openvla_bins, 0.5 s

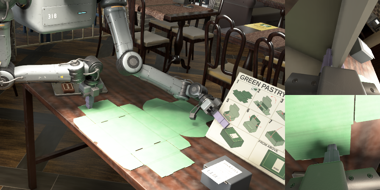R -243 46 1609, -16 81 56, -78 25 -58, 0. L 341 121 1433, 46 65 -61, -63 -25 -74, 7. Base. Camera 1545, 9 -90 -43

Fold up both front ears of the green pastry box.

128 128 128 128 128 128 0 130 128 128 128 128 128 1 128 128 128
